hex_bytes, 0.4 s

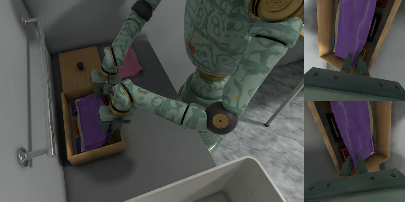R -226 712 555, -42 90 -13, -85 -44 -29, 19. L -168 711 384, -41 90 -14, 85 43 28, 19. Base. Camera 782, 0 81 59, 100 1 0

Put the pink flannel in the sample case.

7FE80D73C9AE8037FAC787FD7F77396618097FCC77800800800
